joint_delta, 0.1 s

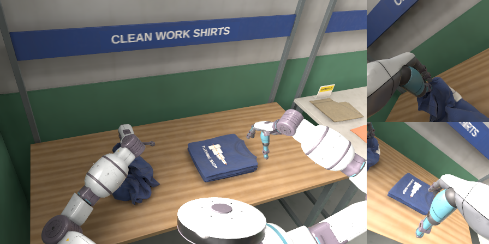R joints 44 102 19 122 94 -76 37, 588 -429 314, 0 0 -100, 100 0 0, 119, tips 21 -14 152, 30 130 154, 6 130 155. L joints 105 35 -58 102 21 -79 58, 935 128 174, 45 4 -89, -89 -8 -45, 0, tips 20 -46 152, 31 -66 154, 6 -68 154. Torso joints 280. Base. Camera -255 331 1262, 72 -31 -62, -34 -94 8

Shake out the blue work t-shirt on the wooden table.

R500500500499501500500500 L501471491419517539482499t505472488i497518492m501509495 B500500500
